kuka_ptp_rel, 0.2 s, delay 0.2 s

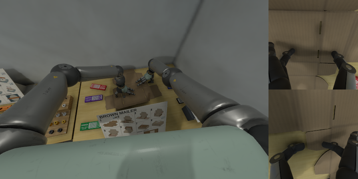R joints 70 1 -144 15 -37 51 38, 675 -184 786, -4 20 -98, -18 96 20, 43, tips 0 -31 128, 23 101 131, 0 30 130, -23 101 131. L joints 77 9 -114 67 -61 -2 68, 546 55 799, 0 -1 -100, -12 99 -1, 106, tips 0 63 145, 23 -102 129, 0 -61 147, -23 -103 129. Torso joints 824. Base. Head -6 57. Camera 121 -8 1537, 54 -5 -84, -10 -100 0

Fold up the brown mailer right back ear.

R: PTP_REL {A1 1.00, A2 1.08, A3 5.59, A4 2.41, A5 -4.29, A6 -3.69, A7 -4.31}
R: GRIP(44.7)
L: PTP_REL {A1 0.02, A2 0.05, A3 0.02, A4 0.16, A5 -0.02, A6 -0.09, A7 0.09}
L: GRIP(91.6)
L: SET_middle({middle_x 0.0, middle_y -0.9, middle_z 0.1})
